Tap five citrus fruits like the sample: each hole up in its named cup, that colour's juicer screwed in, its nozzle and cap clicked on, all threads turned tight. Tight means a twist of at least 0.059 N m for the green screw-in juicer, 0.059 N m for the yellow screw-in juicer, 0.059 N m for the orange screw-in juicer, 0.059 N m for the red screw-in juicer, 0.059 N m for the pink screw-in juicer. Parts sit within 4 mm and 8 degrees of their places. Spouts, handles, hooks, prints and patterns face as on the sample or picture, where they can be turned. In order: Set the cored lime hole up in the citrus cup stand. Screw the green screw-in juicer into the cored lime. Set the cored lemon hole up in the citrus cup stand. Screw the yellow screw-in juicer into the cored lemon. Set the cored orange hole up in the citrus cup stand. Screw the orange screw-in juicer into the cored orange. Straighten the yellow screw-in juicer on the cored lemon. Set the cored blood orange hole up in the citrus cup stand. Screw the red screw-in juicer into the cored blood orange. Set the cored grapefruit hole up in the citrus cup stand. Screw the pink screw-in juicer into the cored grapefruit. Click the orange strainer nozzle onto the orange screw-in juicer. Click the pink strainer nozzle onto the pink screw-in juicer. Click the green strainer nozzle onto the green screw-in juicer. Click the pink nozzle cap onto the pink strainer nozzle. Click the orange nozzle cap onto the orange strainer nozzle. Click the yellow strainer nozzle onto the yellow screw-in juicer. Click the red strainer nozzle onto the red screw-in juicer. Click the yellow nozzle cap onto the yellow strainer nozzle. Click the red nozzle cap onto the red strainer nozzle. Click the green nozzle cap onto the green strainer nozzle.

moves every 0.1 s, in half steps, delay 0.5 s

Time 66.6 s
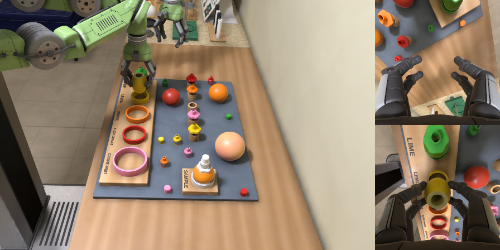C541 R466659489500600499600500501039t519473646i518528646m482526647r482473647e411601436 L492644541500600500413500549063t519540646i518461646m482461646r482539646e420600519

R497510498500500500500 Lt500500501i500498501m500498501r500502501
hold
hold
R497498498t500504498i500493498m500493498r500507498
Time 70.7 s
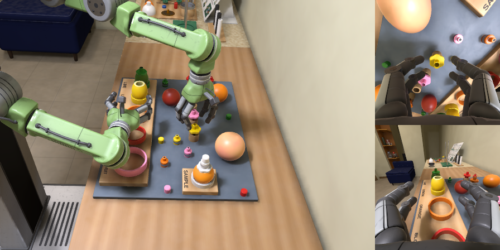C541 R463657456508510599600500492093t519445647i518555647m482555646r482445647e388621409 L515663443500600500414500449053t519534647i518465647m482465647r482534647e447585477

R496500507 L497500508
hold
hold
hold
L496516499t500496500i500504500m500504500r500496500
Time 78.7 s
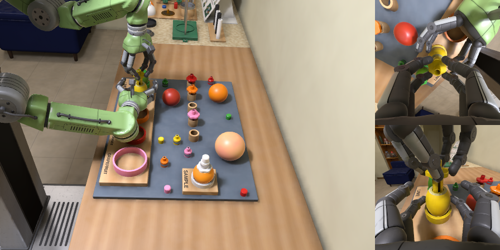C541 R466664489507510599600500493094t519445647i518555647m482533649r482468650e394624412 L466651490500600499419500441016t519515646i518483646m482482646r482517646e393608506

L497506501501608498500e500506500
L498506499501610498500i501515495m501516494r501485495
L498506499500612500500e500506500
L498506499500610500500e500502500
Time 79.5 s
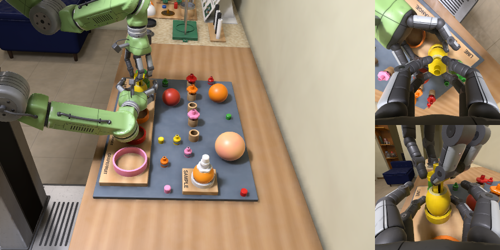C541 R466664489507510599600500493094t519445647i518555647m482534650r482468650e394624412 L466653490500600500448500585016t519515646i518483646m482482646r482517646e394612506

Re500502500 L498506499499610497500e497504501
L497506498499610497500
Re500504500 L497506498500610500500i501515494m501516494r501485494e497504501
L497506498500610500500e500504500
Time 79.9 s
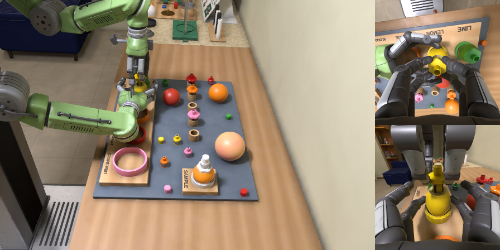C541 R466664489507511599600500493094t519445647i518555647m482534650r482468650e394623412 L466653490499600500523500597016t519515646i518483646m482482646r482517646e394612506

L498506499500610500500e497504501
L497506498498610499500
Re500502500 L497506498498608499500t499489496i501515495m501517494r501484494e497504501
L497506498500594500500i501516494m501517493r501484494
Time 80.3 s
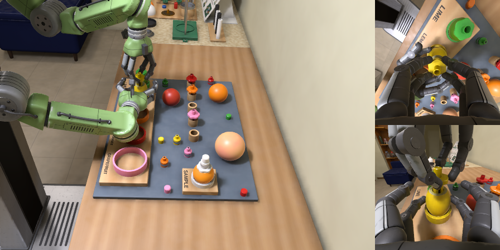C541 R466664489507511599600500493094t519445647i518555647m482534650r482468650e394623412 L466654490500600500579500562016t519515646i518483646m482482646r482517646e394613506

L496506499500572500500
L496504499500542500500
hold
Li501515495m501517494r501484494
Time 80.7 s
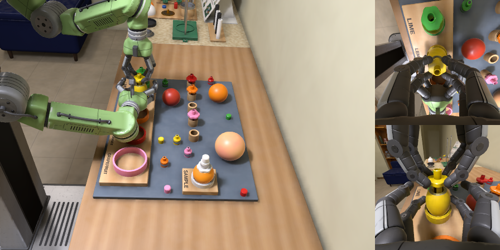C541 R466664489507511599600500493094t519445647i518555647m482534650r482468650e394624412 L466655490500600500598500479016t519515646i518483646m482482646r482517646e394614506

Li501515495m501517494r501484494
Lt499492497i501512496m501513495r501488495
L498500499t500497499i500504499m500505499r500496499
L498498499t500501500i500499500m500499500r500501500
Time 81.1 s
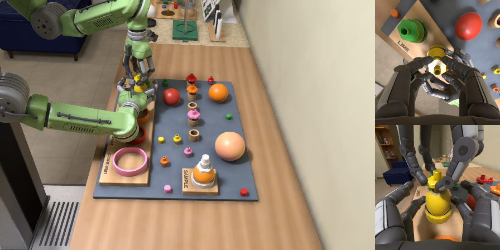C541 R466664489507511599600500493094t519445647i518555647m482533650r482468650e394624412 L466655490500600500575500434016t519515646i518483646m482482646r482517646e394615506

Lt500501500i500499500m500499500r500501500
Lt500502500i500499500m500499500r500502500
Lt500502500i500498500m500498500r500502500
L497498501500496500500t500507500i500494500m500495500r500506500
L497498501500478500500t499510500i500491500m500492500r500507500
L497500501500454500500t499508500r500505500
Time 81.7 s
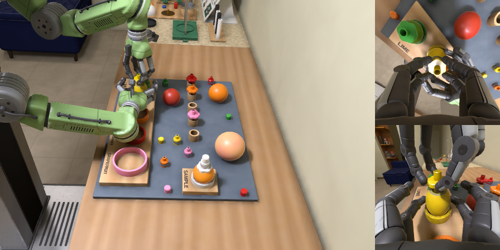C541 R466664489507511599600500493094t519445647i518555647m482534650r482468650e394624412 L466655490500600500574500433018t519516646i518482646m482481647r482518646e394615506

L498500499500426500500t499503500i500498500m500498500
L498500499500406500500
L498498499500398500500
L497498501500396500500
L497498501500396500500
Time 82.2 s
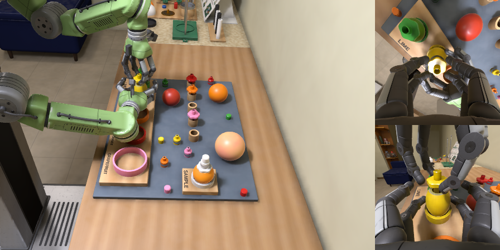C541 R466664489507510599600500493094t519445647i518555647m482533650r482468650e394624412 L466655490500600500581500441035t519525647i518474646m482474647r482525647e394615506

L497498501500396500500
L497500501500396500500
L498498499500396500500
L498498499500396500500e500496500
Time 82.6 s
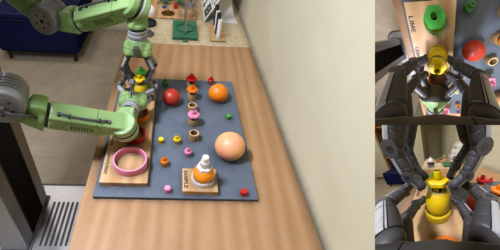C541 R466664489507510599600500493094t519445647i518555647m482533650r482468650e394624412 L466655490500600500600500503037t518526647i518474646m482473647r482526647e393611506

Re502500501 L498498499500396500500e502508501
L499500502500394500500
L500498500500394500500e500496500
L497500501500396500500e500500500
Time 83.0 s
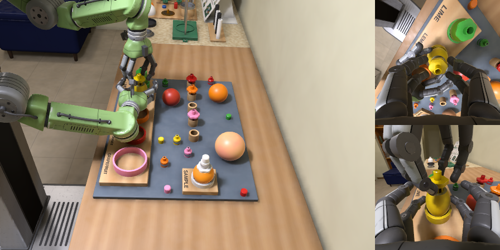C541 R466664489507510599600500493094t519445647i518555647m482533650r482468650e394624412 L466655490500600500577500563037t518526647i518474646m482474647r482526647e392607506

L497500501500396500500e500502500
L497500501500396500500e500500500
L498500499499396502500e502500501
L498498499500394500500e503502499
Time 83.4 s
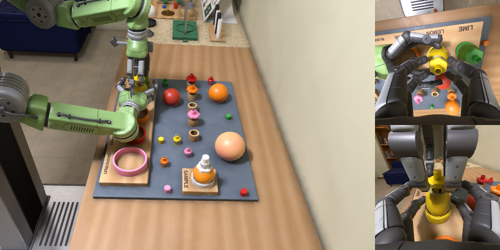C541 R466664489507510599600500493094t519445647i518555647m482533650r482468650e394624412 L466655490500600500504500600037t518526647i518474646m482474647r482526647e392606506

L498498499500394500500e500500500
L497500501500396500500e500500500
L497498501500398500500e500498500
L497500501500412500500e500500500
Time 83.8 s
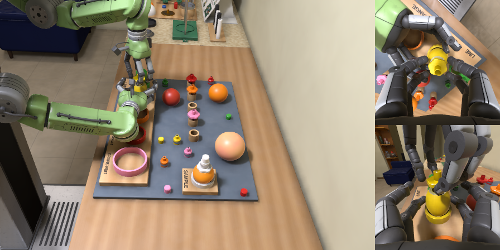C541 R466664489507510599600500493094t519445647i518555647m482533650r482468650e393624412 L466655490500600500435500576037t518526647i518474646m482474647r482526647e392606506

L498498499500432500500e500502500
L498500499500460500500
hold
hold
